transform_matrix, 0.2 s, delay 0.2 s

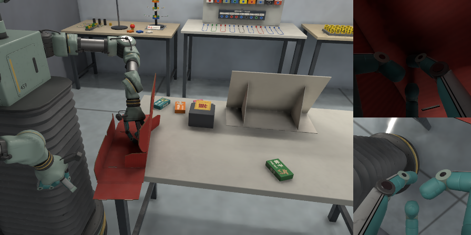R 347 -272 814, 7 37 -92, 3 -93 -37, 10, tips 0 0 147, 17 10 109, -17 9 109. L 498 36 796, 11 -38 -92, -99 -11 -7, 10, tips 0 -1 145, 16 -9 108, -17 -10 109. Base. Camera 808 -880 1469, -12 86 -50, 99 15 1
right matrix: 0.997 0.029 0.072 0.347 0.000 -0.927 0.374 -0.272 0.078 -0.373 -0.924 0.814; gripper: 0.010; thumb: 0.000 0.000 0.147; index: 0.017 0.010 0.109; middle: -0.017 0.009 0.109
left matrix: 0.075 -0.991 0.112 0.498 -0.918 -0.113 -0.379 0.036 0.389 -0.074 -0.918 0.796; gripper: 0.010; thumb: 0.000 -0.001 0.145; index: 0.016 -0.009 0.108; middle: -0.017 -0.010 0.109
base: 0.000 0.000 0.000

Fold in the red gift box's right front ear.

right matrix: 0.889 0.445 0.109 0.371 0.293 -0.735 0.611 -0.241 0.352 -0.511 -0.784 0.813; index: 0.017 0.009 0.108; middle: -0.016 0.009 0.109
left matrix: 0.086 -0.992 0.088 0.491 -0.921 -0.112 -0.374 0.035 0.381 -0.049 -0.923 0.781; gripper: 0.030; thumb: 0.000 0.030 0.156; index: 0.016 -0.009 0.109; middle: -0.016 -0.009 0.109
